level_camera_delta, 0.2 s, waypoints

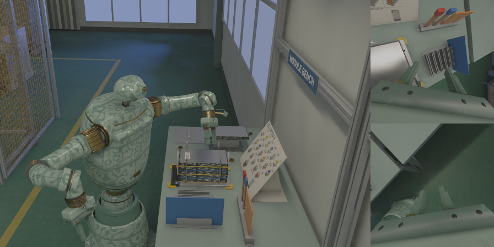R -320 898 991, 23 97 -13, -51 1 -86, 34. L 149 870 1632, 10 87 -48, -48 -38 -79, 65. Base. Camera 1155, 1 43 90, 100 -2 0

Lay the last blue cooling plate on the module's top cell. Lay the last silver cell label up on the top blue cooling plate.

R500500500 L500500500500500500500 B500501502
